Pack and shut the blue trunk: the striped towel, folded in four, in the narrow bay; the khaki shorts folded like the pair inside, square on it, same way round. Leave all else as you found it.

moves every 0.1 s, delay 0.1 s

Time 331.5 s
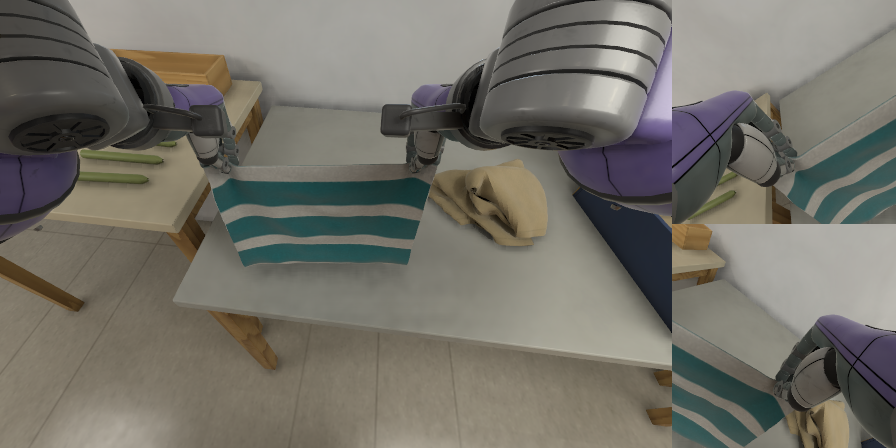C552 R526561321500599517501483599000t515544622i518558625m504556624r487553622e598541283 L463562321500599517500517401000t515457623i522445626m504447624r487452622e397553276 E500552

R500503497497500500500 L500502497497500500500
R500505494494499500500 L500505494494500500500e498494501
R500506494493499500500e501495500 L500506494492500500500e497492501
R500506494492500500500e502491500 L499506494492500500500e498492501
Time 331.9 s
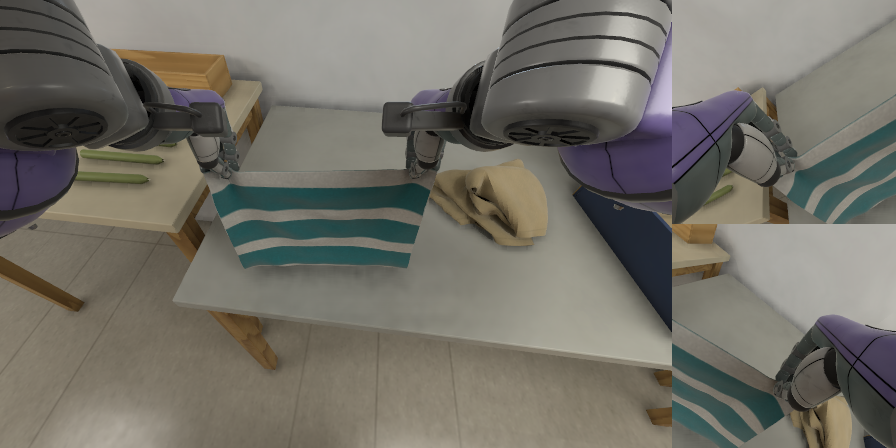C552 R526563319500599510500490599000t515544622i518558625m504556624r487553622e598540283 L463563319500600510500510400000t515457623i522445626m504447624r487452622e397551276 E500552

R500506494492501500500e501492500 L500506493492500500500e498494501
R501506495493500500500e501495500 L500506494493500500500e498494500
R501506501e501498500 L500506501e498495499
R500506508500500500500 L500507508500500500500e497497498
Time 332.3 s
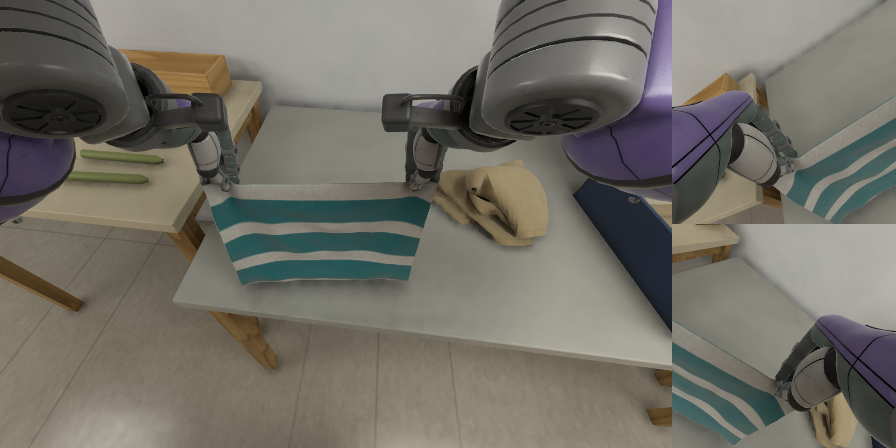C552 R526566317500600501500499600000t515543622i518558625m504556624r487553622e598538283 L463566317500600501500501400000t515457623i522445626m504447624r487452622e396549276 E500552

R500507511 L499506512502500500500
R500507511502500499500 L499507512
R501506511 L500507511502500500500
R501506511502500500500 L500506511
